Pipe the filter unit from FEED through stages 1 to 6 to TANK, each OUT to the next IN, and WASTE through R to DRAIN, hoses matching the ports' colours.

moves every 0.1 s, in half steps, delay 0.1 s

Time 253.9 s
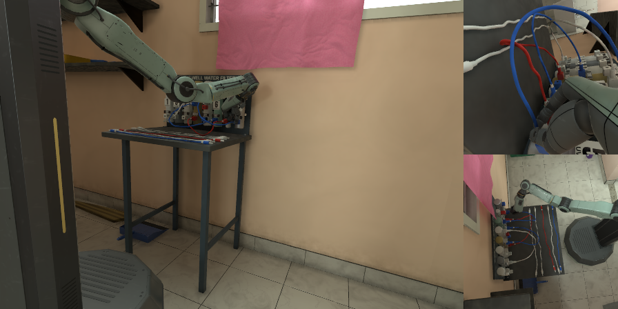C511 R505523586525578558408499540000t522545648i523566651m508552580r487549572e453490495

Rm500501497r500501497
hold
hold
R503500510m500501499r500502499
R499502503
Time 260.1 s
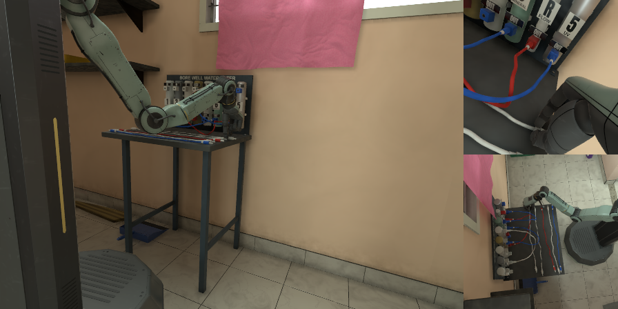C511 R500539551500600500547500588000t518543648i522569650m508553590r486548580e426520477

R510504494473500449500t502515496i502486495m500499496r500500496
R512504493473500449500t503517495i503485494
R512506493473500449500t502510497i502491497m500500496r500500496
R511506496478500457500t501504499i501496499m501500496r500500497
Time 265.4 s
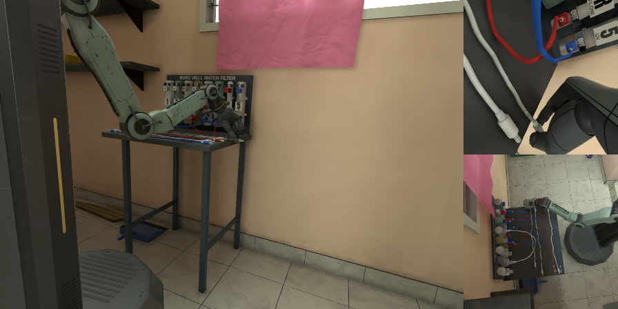C511 R510542546550585481536500593002t519540649i521570651m508552582r487548573e416525474

R492502502496502489500t500493500i499508499m500500502r500500502
Rt500494500i499507499m500500503r500500504
Rt500498500i499504500r500500505
Ri500501500m500500503r500500504
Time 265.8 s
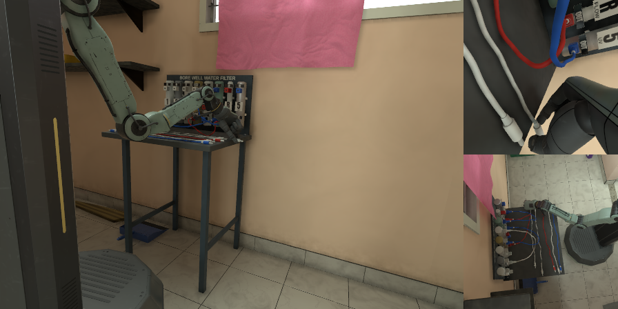C511 R509542546554582479537500593012t519534648i521577650m508552585r487548577e414526473

Rt500503500m500500505r500500503
Rt500505500i500496500
Rt500505500i500496500
Rt500504500i500496500
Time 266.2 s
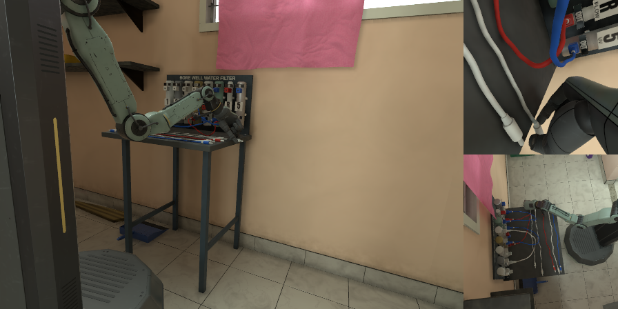C511 R509542546554582479537500593006t519538649i521574650m508552590r487548580e414526473

Rt500504500i500495500
Rt500504500
Rt500504500i500495500
Rt501503499i501496499m500500499
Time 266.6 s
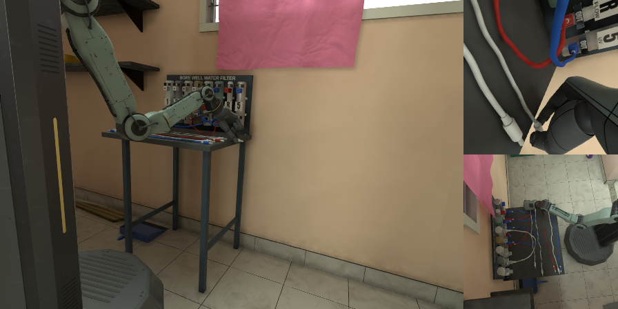C511 R509542546554582479537500593001t519542649i521571651m508552590r487548580e414526473

Rt501510496i502489496m500500497r500500497
Rt502517494i503483493m500499496r500500496
Rt502518494i503483493m500500496
Rt502518494i503483494m500500496r500500496
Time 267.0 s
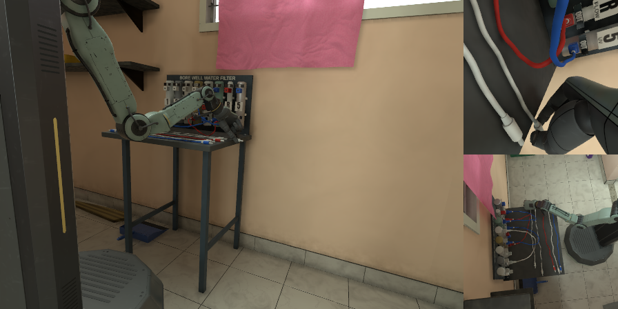C511 R509542546554582479537500593000t519542648i522569650m508552586r487548576e414526473

Rm500500496
Rm500500496r500500497
Rm500500496r500501497
R499498498
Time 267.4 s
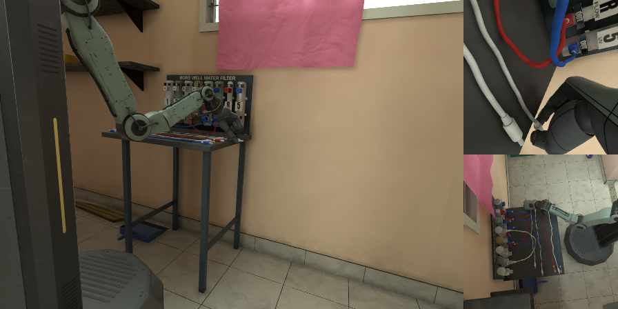C511 R509542546554582479537500593000t519543648i522569650m508552581r487549572e414526473

R497488490m500500496r500501497
R493476483
R488466475t503518494m500501497r500501497
R482458469
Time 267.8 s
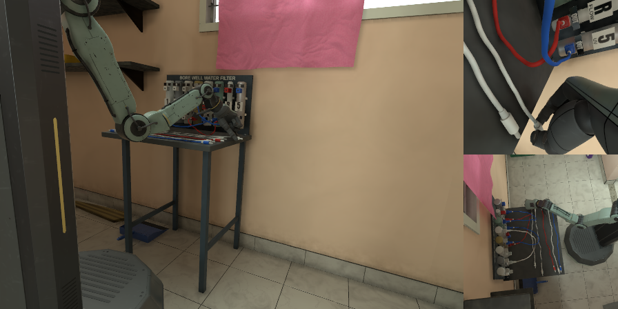C511 R508537542554582479537500593000t519543648i522569650m508553577r486550569e413526472

R467448471499494503500
R447438475500488504500m500501499r500501499
R420438489500478504500
R397442502500468504500
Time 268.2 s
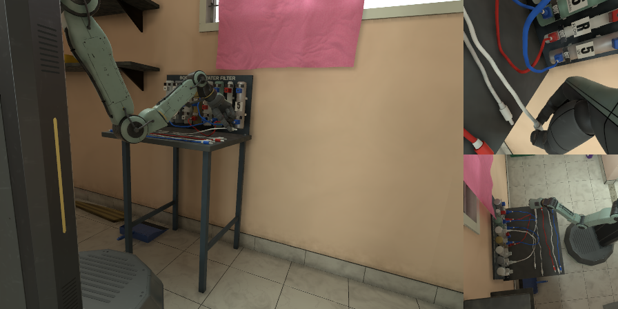C511 R496525538554583485528499596000t519543648i522569650m508554575r486551567e411528470

R388444509500462504500
R387444512499460503500
R386444515498458501500
R386446519497456499500
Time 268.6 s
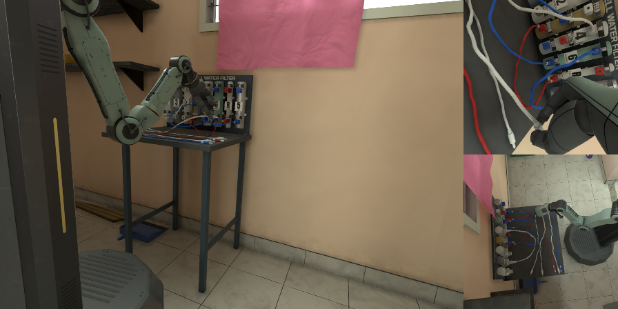C511 R471512541556583501498499600000t519543648i522569650m508554575r486551567e407529470

R389448527498454497500
R389452536497452495500
R393456548496450493500
R399460561498448492500
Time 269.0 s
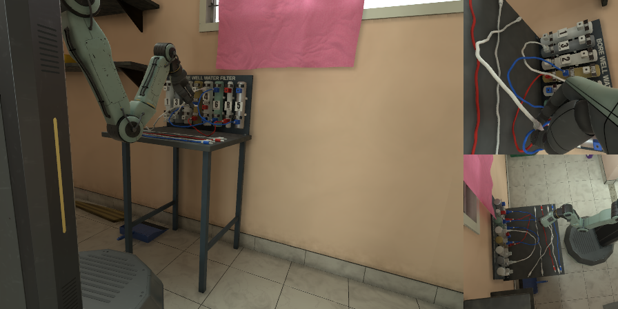C511 R448502549557580520464503593000t519543648i522569650m508554575r486551567e406527477

R405464571499450491500
R410468580500452493500t504517494
R409470582500452493500
R410470580502454492500
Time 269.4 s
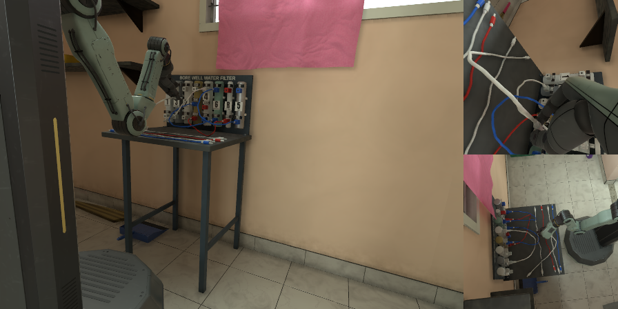C511 R427495566552576539433507574000t520543648i522569650m508554575r486551567e405522489

R408472576505456493500
R410476577505458493500
R431498581503460494500
R457522585500468496500
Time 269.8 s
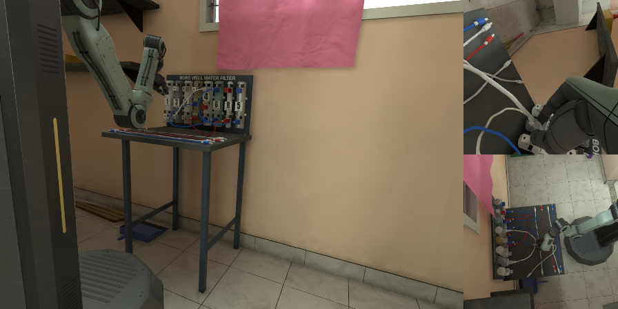C511 R409491584542572555415511551000t520543648i522569650m508554575r486551567e401517500

R489544578498478497500
R513560566497488499500
R527568556497494499500
R533570550497498499500
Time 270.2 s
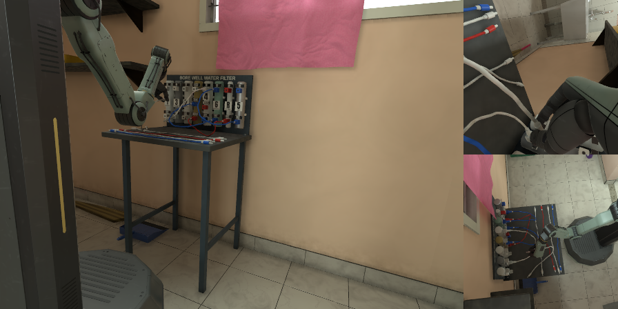C511 R410502599538573557410514541000t520543648i522569650m508554575r486551567e401516501

R536570551496500500500
R536568551496500500500
R536568551496500498500
R532564548496500498500
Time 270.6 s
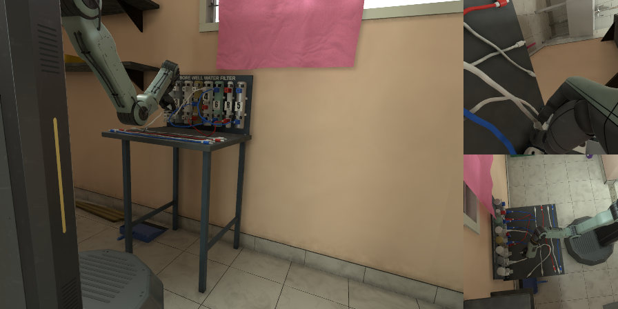C511 R418517610538575554410516540000t520543648i522569650m508554575r486551567e403514503

R528542549
R522520543
R515508526
hold
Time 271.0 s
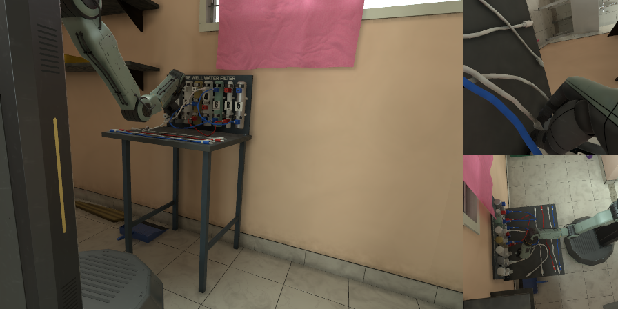C511 R423524618538576553410517540000t520543648i522569650m508554575r486551567e405511507

R500500500500500500500
hold
hold
hold
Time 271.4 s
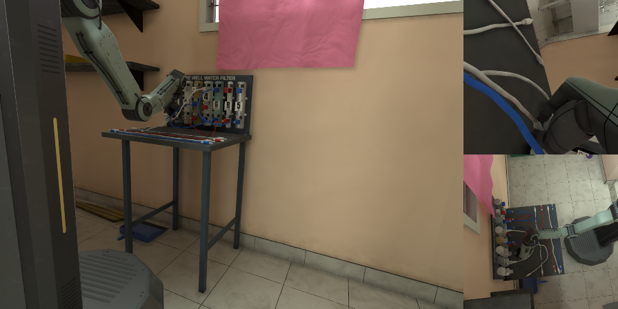C511 R423524618538576553410517540000t520543648i522569650m508554575r486551567e405511507

hold
hold
hold
hold
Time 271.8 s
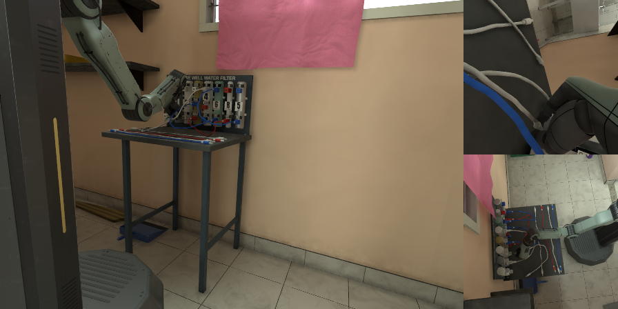C511 R423524618538576553410517540000t520543648i522569650m508554575r486551567e405511507

hold
R504502507500506500500
R506502515500512500500
R506500515
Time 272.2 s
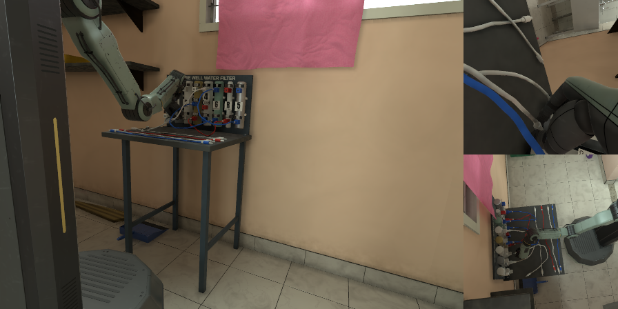C511 R424524619540576552412517544000t520543648i522569650m508554575r486551567e405510507

R504498511
R505498509500502500500
R503500510
R503500510
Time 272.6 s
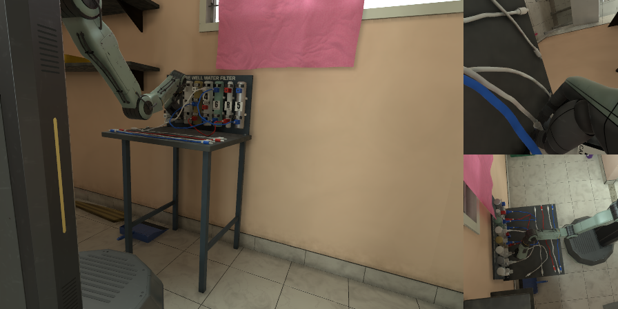C511 R425524622541576551412517545000t520543648i522569650m508554575r486551567e405509509

R502500508t504517494i502483493
R503500505
hold
hold
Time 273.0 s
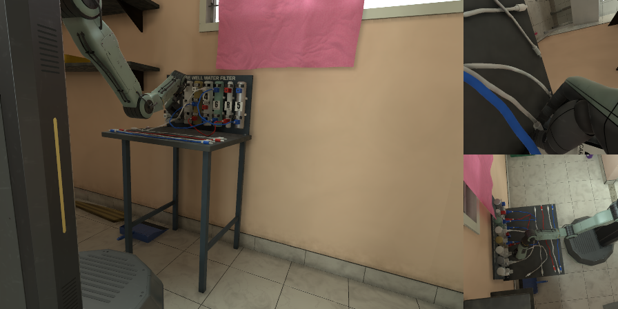C511 R425524623541576551412517545000t520543648i522569650m508554575r486551567e406508510

hold
hold
hold
R502498503
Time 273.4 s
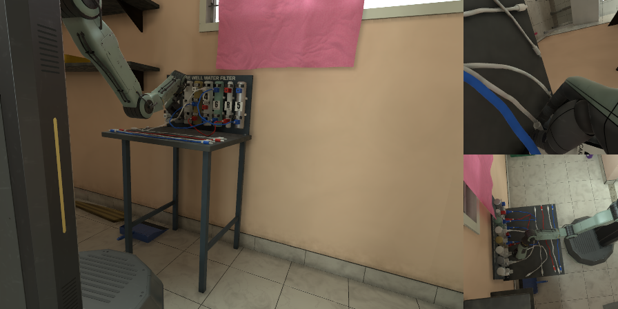C511 R425524623541576551412517545000t520543648i522569650m508554575r486551567e406508510

R504498507
R507500508
R507500508
R508500509
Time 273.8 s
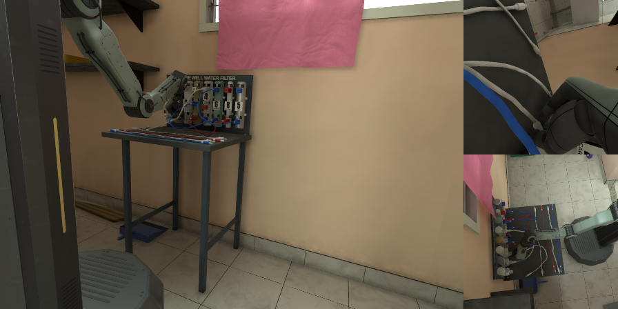C511 R425524624541576551412517545000t521543648i522569649m508554575r486551567e406508510

R509498511
hold
hold
R506500503
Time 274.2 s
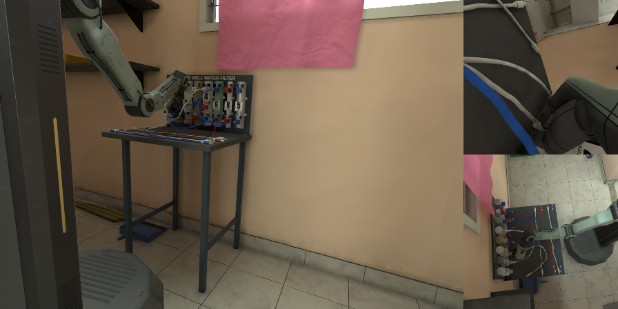C511 R426524625541576551412517545000t522543648i522569649m508554575r486551567e406507511

hold
hold
hold
hold
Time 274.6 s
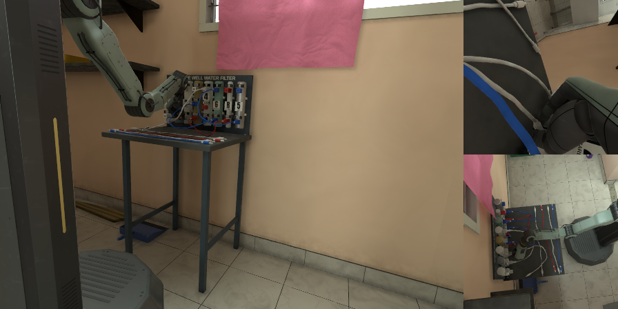C511 R426524625541576551412517545000t522543648i522569649m508554575r486551567e406507511

Rt501517494
Rt500510497i501491497
R505500501t500501500i500499500
Rt500499500i500501500
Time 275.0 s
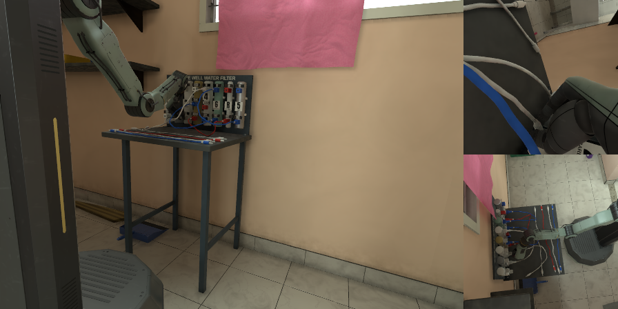C511 R426524624541576551412517545000t521543648i521570650m508554575r486551567e406507511

R503500501
Rt500499500
R500500496t500498500i500500499
R499500494500498500500t500498500i499501500
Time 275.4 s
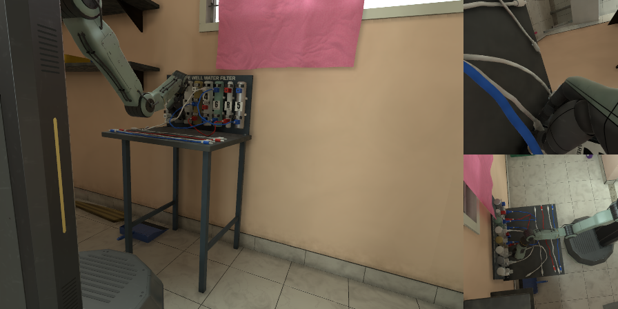C511 R426524624541576551412517545003t521541648i521572650m508554575r486551567e406507511

R494498490500496500500t500498500
R492498486500496500500
R491500484500496500500i500500499
R491500484500494500500t499499500i500501500m500499506r500498505
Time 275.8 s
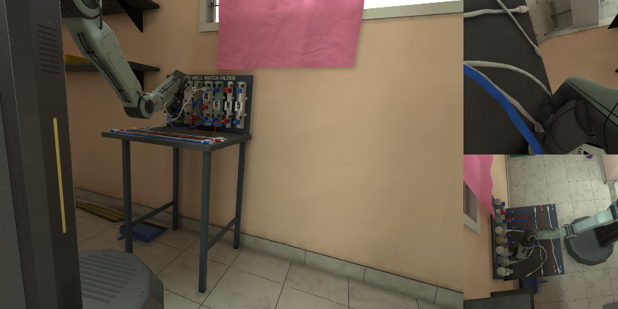C511 R425524622540575552411517542005t521539648i521573650m508554575r486551567e406509509

R491500484500494500500t499498500i500502500m500499505r500497508
R493500488500496500500m500499509r500497508
Rt499499500m499500505r500499506
Rm499501505r500500504
